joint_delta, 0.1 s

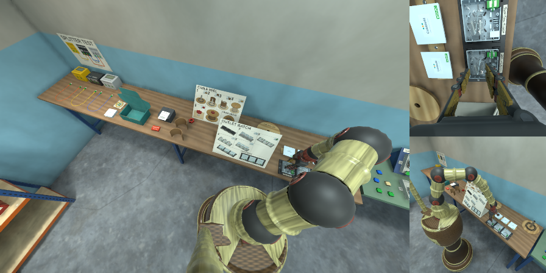R joints 52 21 61 71 8 23 -130, 388 -426 909, 9 -2 -100, -94 32 -9, 41. Torso joints 408. Base. Camera 43 187 1884, 50 2 -87, 3 -100 0

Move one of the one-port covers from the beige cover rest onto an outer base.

R500494498504498506502500 B500500500
